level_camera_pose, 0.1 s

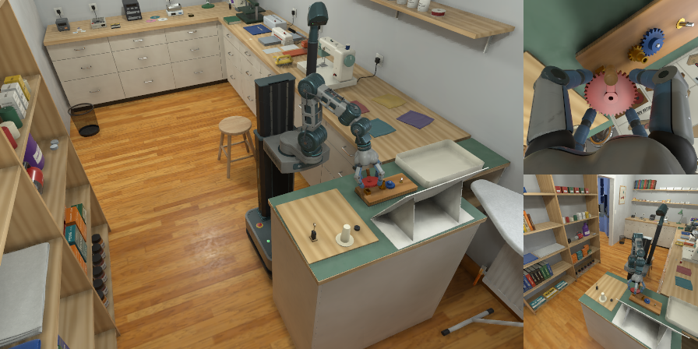R 464 1073 1257, 23 94 -24, 57 -33 -75, 88, tips 0 -53 157, 53 0 157, 0 54 157, -53 0 157. Base. Camera 2070, -2 63 77, 100 3 0
R616768564523594476557467425088t500500500i500500500m500500500r500500500 B500500500

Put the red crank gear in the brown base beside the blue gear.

R628766569523595478567467433073t500510499i484500497m500484497r516500498
